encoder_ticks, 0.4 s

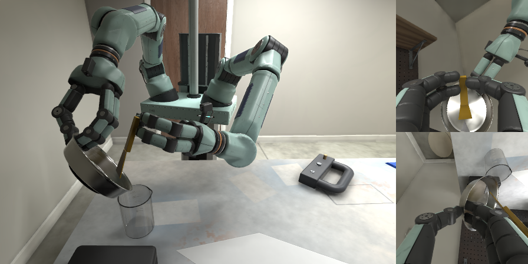R joints -43 67 -48 51 9 40 -99, 899 58 229, 71 9 -70, -18 98 -6, 0, tips 0 -10 175, 15 10 177, -15 13 179. L joints 22 61 14 75 82 87 -98, 860 169 259, 62 -65 44, -69 -72 -10, 9, tips 0 18 158, 15 -13 160, -15 -14 160. Torso joints 535. Camera 1185 387 411, -87 -26 -42, -28 96 0
1560,2805,1505,2628,2151,2503,923,0,0,-10,175,15,10,177,-15,13,179,2297,2741,2209,2900,2978,3035,931,9,0,18,158,15,-13,160,-15,-14,160,535

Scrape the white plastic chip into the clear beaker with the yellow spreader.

1575,2789,1538,2650,2161,2477,889,0,0,13,163,15,-13,165,-15,-16,163,2286,2749,2198,2880,2956,3023,932,0,0,0,146,15,0,152,-15,-1,153,535
